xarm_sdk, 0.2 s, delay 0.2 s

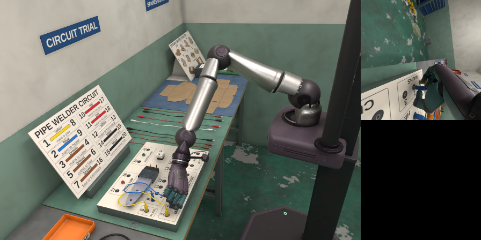R 377 498 838, 38 41 -83, -72 69 1, 12, tips 18 28 106, 17 66 108, 6 43 74, -10 40 67, -21 39 59. Base. Camera -59 1083 1591, 46 -73 -50, -86 -50 -7
arm.set_servo_cartesian([377.5, 498.4, 837.8, 179.3, 33.6, -134.1])
arm.set_gripper_position(104)
arm.move_thumb(17.7, 28.0, 106.5)
arm.move_index(17.3, 66.1, 107.8)
arm.move_middle(6.0, 43.5, 74.3)
arm.move_ring(-10.0, 40.4, 67.4)
arm.move_little(-21.4, 39.3, 59.3)
base.move(0.0, 0.0, 0.0)

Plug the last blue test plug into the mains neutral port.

arm.set_servo_cartesian([377.6, 499.3, 845.9, 179.0, 16.9, -139.4])
arm.move_thumb(17.7, 27.7, 106.4)
arm.move_index(17.8, 66.3, 107.6)
arm.move_middle(5.9, 43.7, 74.7)
arm.move_ring(-10.0, 40.7, 66.6)
arm.move_little(-21.6, 39.5, 58.6)
base.move(0.1, -0.1, 0.0)
